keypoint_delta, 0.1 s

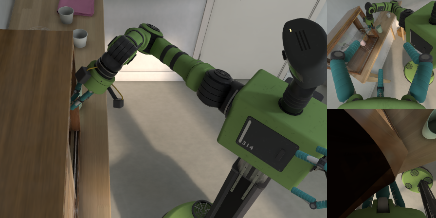R -162 794 677, -57 80 -20, -10 18 98, 9. L 353 560 371, -63 35 69, 73 -2 68, 102. Camera 2085, 10 75 65, 99 -13 0

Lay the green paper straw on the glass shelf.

R500503500499502508501499491 L500500500
